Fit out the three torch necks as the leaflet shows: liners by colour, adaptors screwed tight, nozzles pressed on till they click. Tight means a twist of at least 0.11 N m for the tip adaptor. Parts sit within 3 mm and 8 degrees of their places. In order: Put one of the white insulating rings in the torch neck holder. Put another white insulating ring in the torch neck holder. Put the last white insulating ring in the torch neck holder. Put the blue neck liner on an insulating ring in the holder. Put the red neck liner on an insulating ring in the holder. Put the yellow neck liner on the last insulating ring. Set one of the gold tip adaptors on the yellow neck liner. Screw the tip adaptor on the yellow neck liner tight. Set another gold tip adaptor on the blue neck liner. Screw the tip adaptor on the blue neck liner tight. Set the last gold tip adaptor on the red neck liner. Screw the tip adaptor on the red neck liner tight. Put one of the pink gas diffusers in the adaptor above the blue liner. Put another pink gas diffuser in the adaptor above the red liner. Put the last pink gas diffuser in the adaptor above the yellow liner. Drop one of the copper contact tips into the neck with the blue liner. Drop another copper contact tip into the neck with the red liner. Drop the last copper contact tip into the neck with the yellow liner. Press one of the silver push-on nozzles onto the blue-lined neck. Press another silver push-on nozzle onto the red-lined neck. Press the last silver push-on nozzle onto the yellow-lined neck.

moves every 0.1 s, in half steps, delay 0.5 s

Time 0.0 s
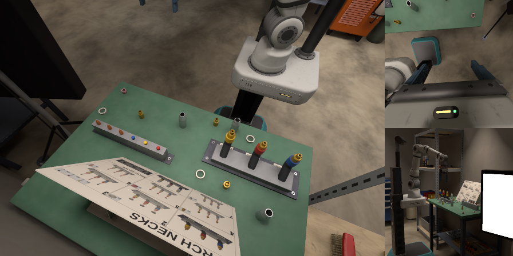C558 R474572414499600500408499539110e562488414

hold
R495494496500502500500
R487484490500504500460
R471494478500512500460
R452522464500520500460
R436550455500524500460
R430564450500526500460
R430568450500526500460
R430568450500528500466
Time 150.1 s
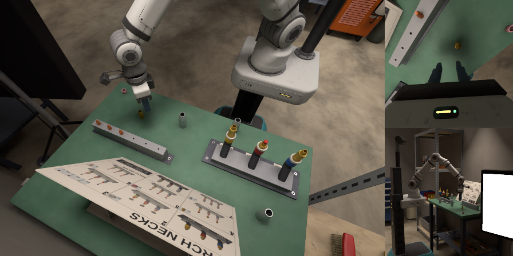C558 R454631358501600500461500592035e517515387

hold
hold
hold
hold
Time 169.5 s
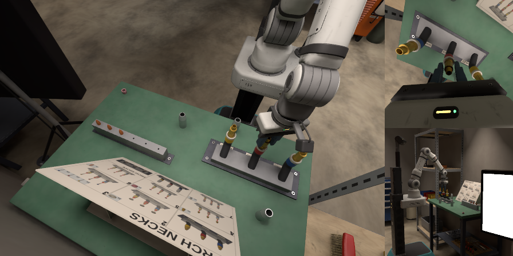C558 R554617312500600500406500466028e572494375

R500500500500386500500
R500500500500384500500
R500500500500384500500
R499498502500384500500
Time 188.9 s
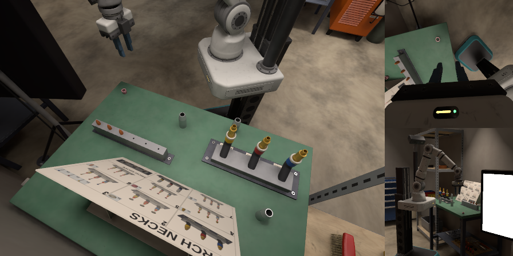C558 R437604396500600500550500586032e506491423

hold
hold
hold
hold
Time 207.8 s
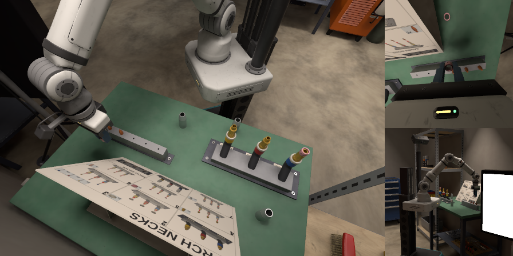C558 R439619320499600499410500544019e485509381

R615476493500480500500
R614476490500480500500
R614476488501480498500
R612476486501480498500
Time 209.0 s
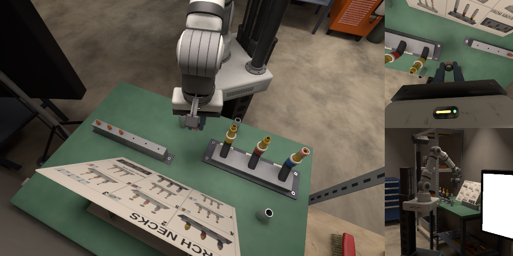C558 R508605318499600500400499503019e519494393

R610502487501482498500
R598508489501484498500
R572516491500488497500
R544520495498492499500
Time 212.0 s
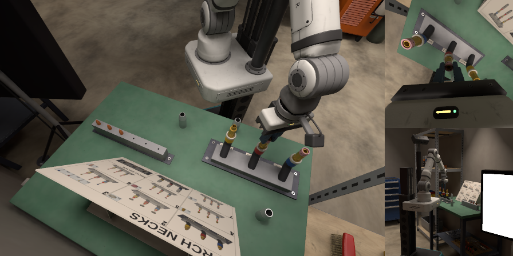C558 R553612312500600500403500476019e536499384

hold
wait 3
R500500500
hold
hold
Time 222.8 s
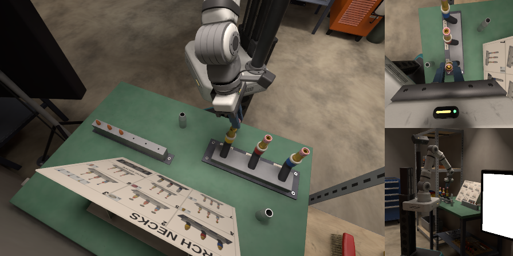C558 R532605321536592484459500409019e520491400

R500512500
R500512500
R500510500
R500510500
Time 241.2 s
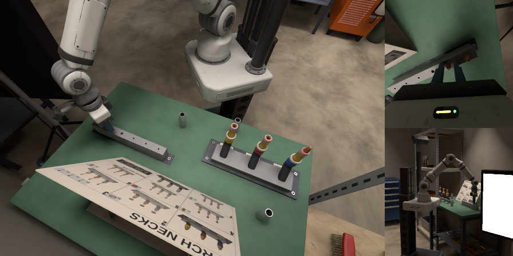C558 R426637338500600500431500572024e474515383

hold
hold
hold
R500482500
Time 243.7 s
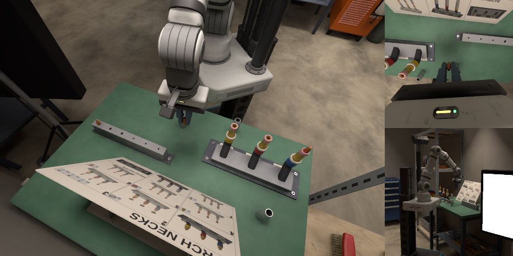C558 R500605323500600500402500520011e517493396

R608494478500474497500
R608500478500474497500
R604504480500476500500
R593508482500478500500
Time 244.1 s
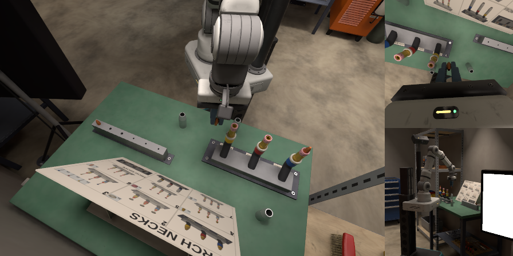C558 R522599318499600500400499503011e524492396

R567516487500484497500
R538522493500492497500
R515516496
hold
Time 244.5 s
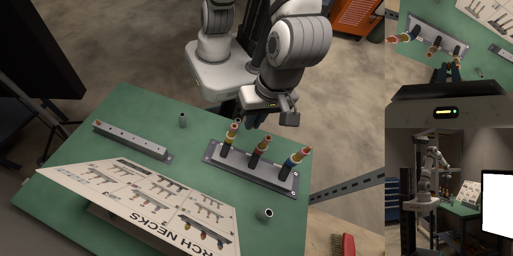C558 R544599314499600500401499484011e531494392

hold
hold
hold
hold
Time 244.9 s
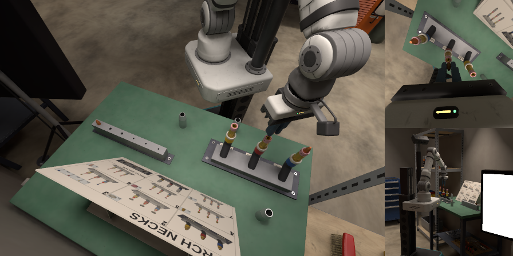C558 R553602312500600500403500477011e535496388

hold
R499502502
R500508500
R500510500
R500512500
R500512500
R500512500
R500512500
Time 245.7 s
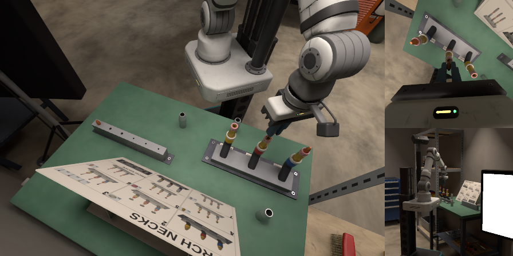C558 R553603312500600500403500477011e535496388

R499512502
R499512502
R500512500
R500508500
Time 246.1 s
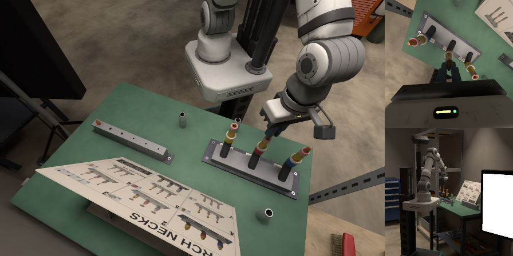C558 R553605312500600500403500477011e535497387

hold
hold
hold
R498500499500498500513
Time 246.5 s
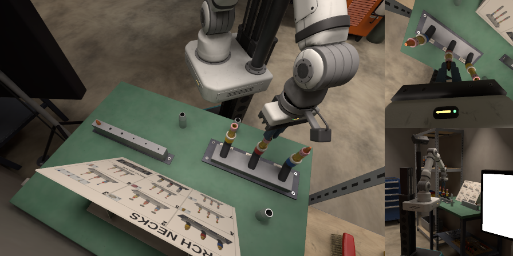C558 R553608312500600500403500477011e536498386

hold
hold
hold
hold
hold
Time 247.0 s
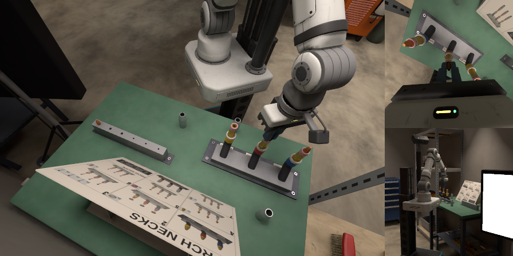C558 R553609312500600500403500477011e536498385

R500482500
R497462500500502500500
R481444506500506500500
R460442510500510500500
R428462516500516500500
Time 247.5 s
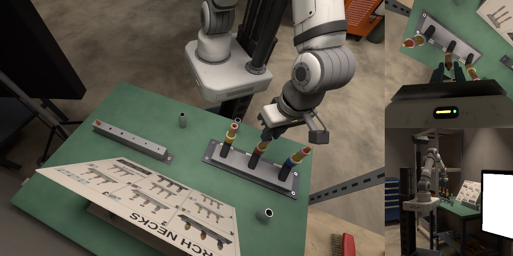C558 R553609312500600500403500476024e536498385

R403492520500522500500
R392512522502524501500
R390520523502524501500
R392522524500526500500
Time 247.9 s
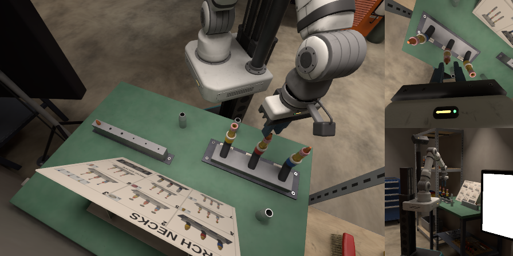C558 R550599313500600500402500480024e533495391

R390522523499526502500
R390522523500524503500
R392522522500524503500
R392522522500526500500
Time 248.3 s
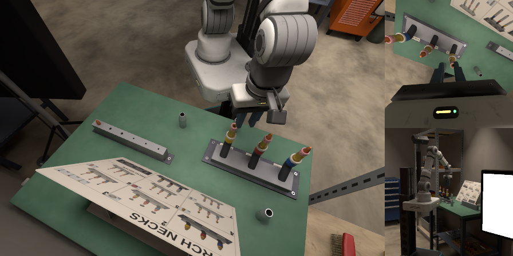C558 R529600317500600500400500496024e526493395

R390524523500526500500
R392524524502524501500
R392522524500524503500
R392522522500524503500
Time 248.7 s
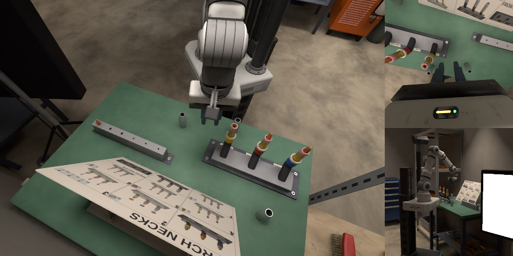C558 R507604322500600500401500514024e519493396

R390524523499526502500
R392524522500526500500
R390522523500524500500
R392522522500524503500
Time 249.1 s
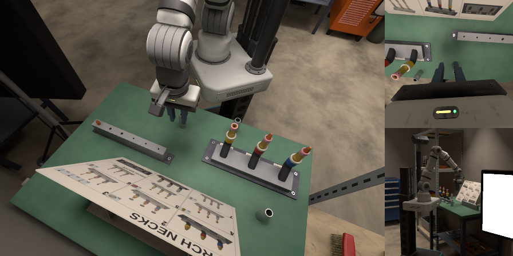C558 R485609327501600500405500532024e510494395

R393522523500526503500
R393524523502526501500
R390524523500524500500
R390524523499524502500
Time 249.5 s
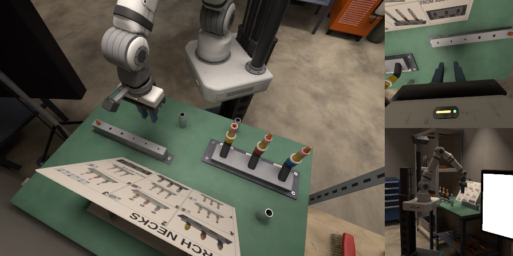C558 R462614332501600500412501548024e500497393

R395522524500524503500
R400524523500524503500
R408526519502522501500
R433528513500516500500
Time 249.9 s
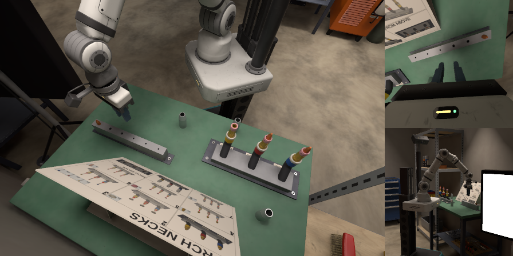C558 R440619337501600500422501563024e488503390

R462526507499508502500
R485516504499504502500
hold
hold
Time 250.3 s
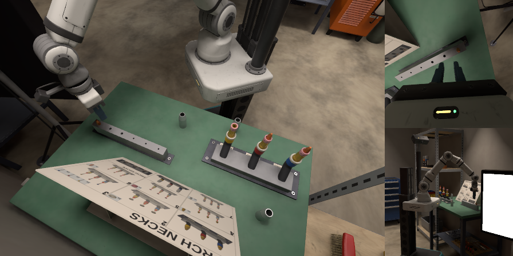C558 R419623342500600500434500575024e475510389

hold
hold
hold
hold
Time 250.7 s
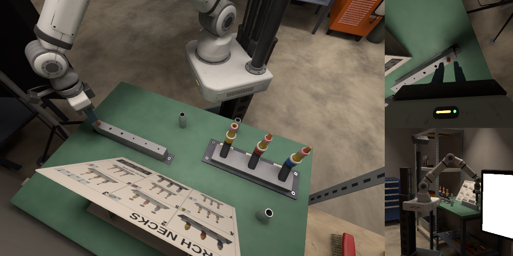C558 R414627343500600500437500578024e471513389

R503510500
R503522500
R503536500
R503540500
R503538500
R500526500
R500514500
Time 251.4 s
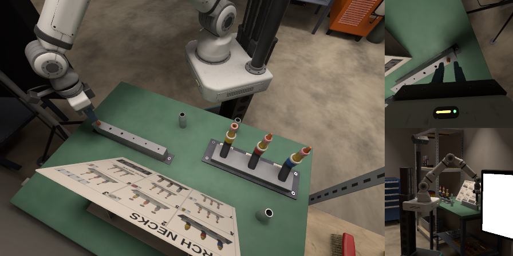C558 R414628343500600500437500578024e471514388

hold
hold
R500498500500500500476
hold
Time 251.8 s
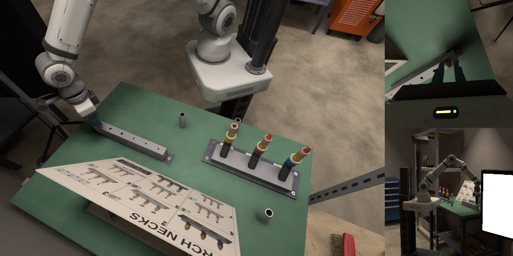C558 R415636343500600500437500578024e468517386

hold
hold
hold
hold
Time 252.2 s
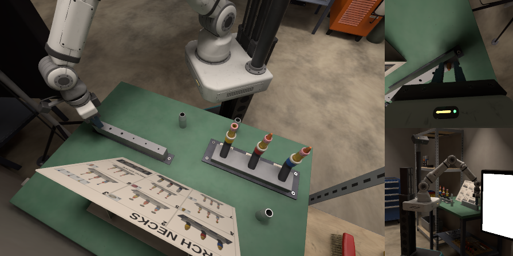C558 R415637343500600500437500578023e468517386

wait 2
R500482500
R504464501500498500500
R525444496500494500500
R552438491500488500500
R579444484500482500500
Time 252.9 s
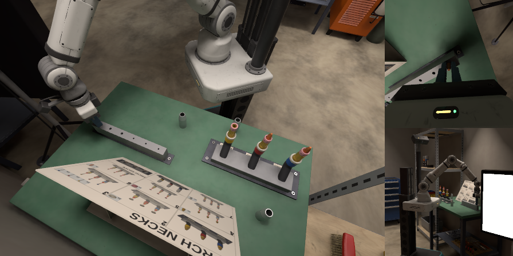C558 R415637343500600500437500578011e468517386

R596458485500478500500
R605468483500476500500
R606470482501476498500
R606470482501476498500
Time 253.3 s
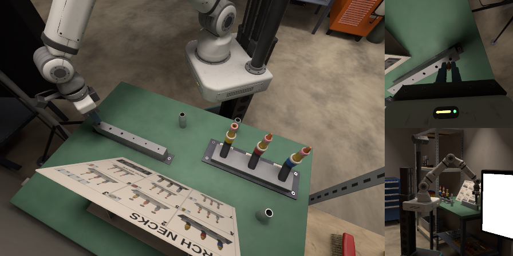C558 R420627342500600500434500575011e474511388

R606470482501474498500
R606470482500474500500
R606470482500474500500
R606472482500476497500
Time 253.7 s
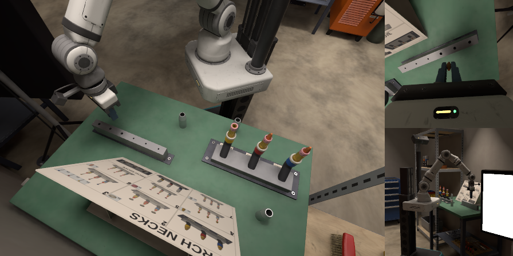C558 R440620338499600500423500563011e488502391

R606472482500476497500
R606470482501476498500
R606470482500474500500
R606470482500474500500
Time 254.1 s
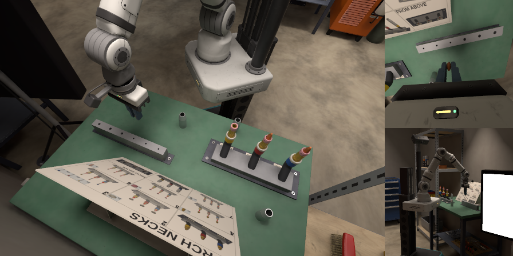C558 R462614334499600500412499548011e500497394

R606472482500476497500
R606472482500476497500
R607472480501476498500
R607472480500476500500
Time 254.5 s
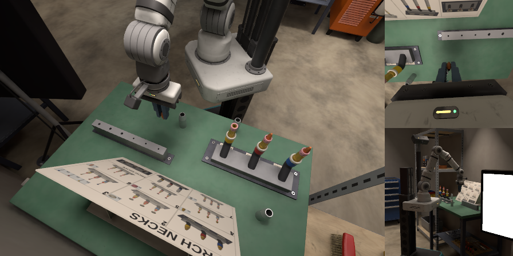C558 R484608330499600500405499532011e511493398

R607476480498474499500
R602484484500476497500
R592496484501478498500
R565512486501486498500
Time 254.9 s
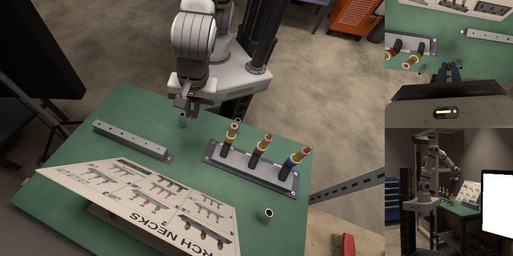C558 R505602327499600500401499515011e519491401

R536522492500492500500
R514516498498496499500
hold
hold
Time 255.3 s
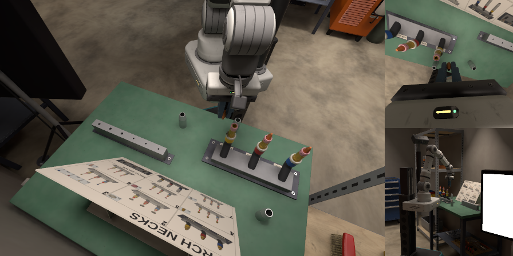C558 R526599323499600500400499498011e525491400

hold
R498500499
hold
hold
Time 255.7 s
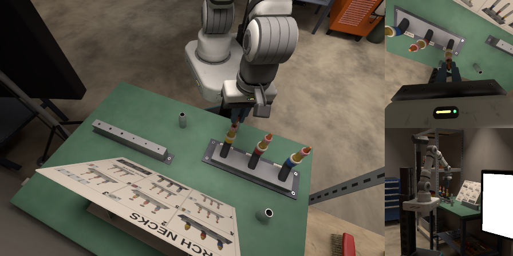C558 R531602322500600500400500494011e527492398

hold
R500502500
R502506501
R502510501
R500510500
R500510500
R500510500
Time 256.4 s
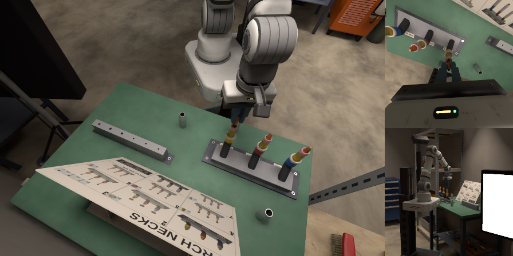C558 R531602322500600500400500494011e527492398

R500510500
R500510500
R499510502
R499510502
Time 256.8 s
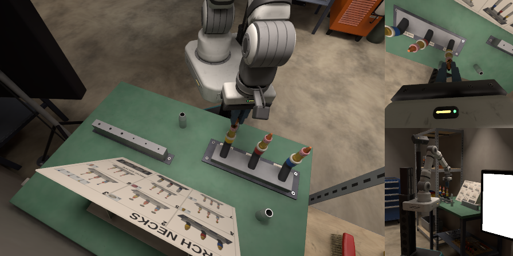C558 R531604322500600500400500494011e527492397

R500510500
R500510500
R500508500
hold
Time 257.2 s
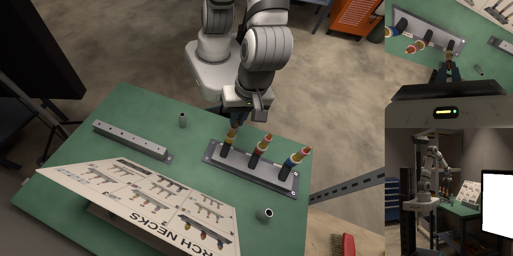C558 R531607322500600500400500494011e527493396

hold
hold
R500500500500500500512
hold
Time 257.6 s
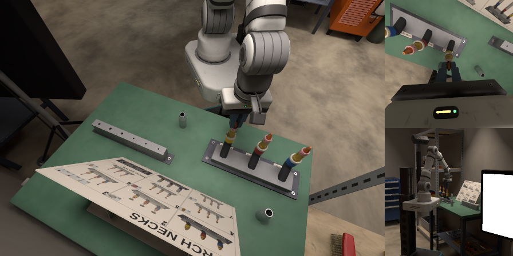C558 R531609322500600500400500494011e527493394

hold
hold
hold
hold
R500480500
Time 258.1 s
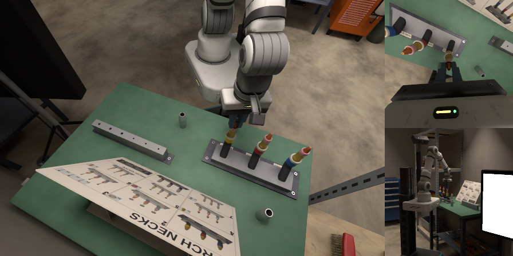C558 R531609322500600500400500494022e527493394

R502460504
R508442519500498500500
R518446536500494500520
R530482557500490500500
R535530571500488500500
R531574566503488500500
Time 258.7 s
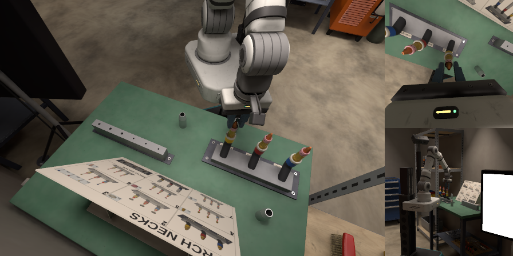C558 R531606322500600500400500494023e527492397

R525596551501490498500
R519604542500492500500
R518596536500494500500
R512574527
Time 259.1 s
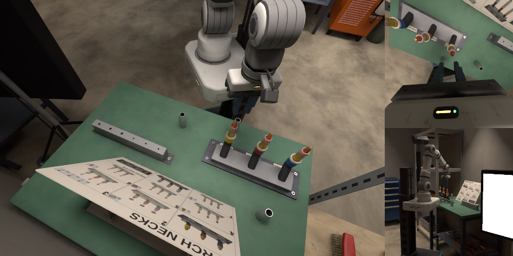C558 R535600331500600499401500489034e528489407

R506550515
R501526506500498500500
hold
hold
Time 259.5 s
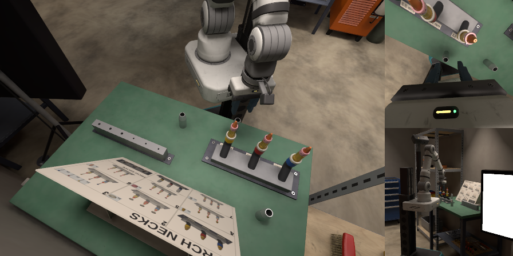C558 R540619341500600500402499482043e531491399

R500498500
hold
hold
hold
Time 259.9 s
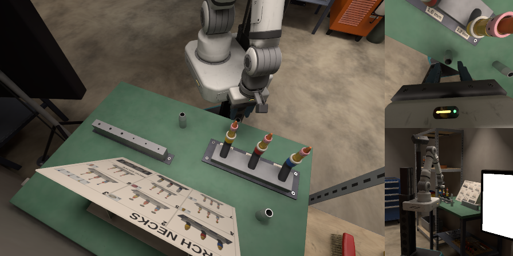C558 R542628344500600500402500481043e532493394

R502512501
R502526501
R502542501
R500552500
R500558503
R500554500
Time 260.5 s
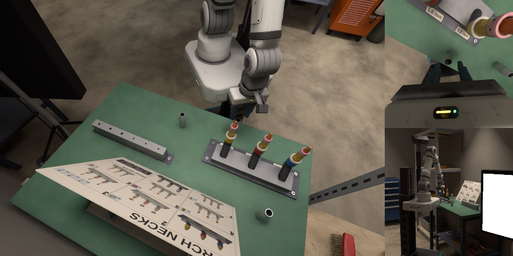C558 R542629344500600500402500481043e532494394

R500544500
R500530500
R499516502
hold
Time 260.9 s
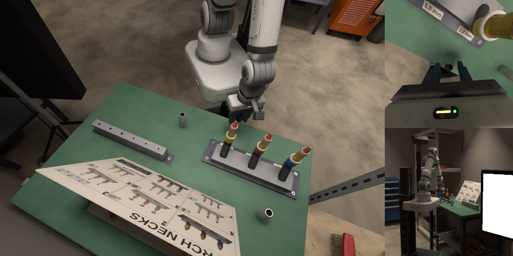C558 R542639344500600500402500481043e534498385

R500500500
R500500500500500500460
R500500500500500500460
R500500500500500500460
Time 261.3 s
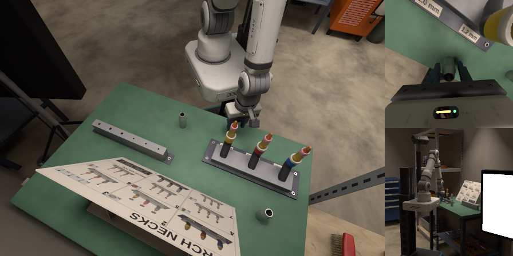C558 R542646344500600500402500481043e535502378

hold
R500500500500500500466
hold
hold
hold
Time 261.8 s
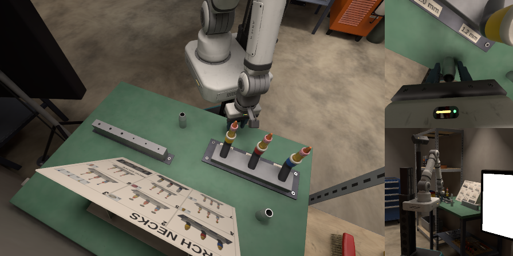C558 R542646344500600500402500481034e535502378

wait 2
R501482498
R502460497
R506430492
R512410487500498500500
R520396477
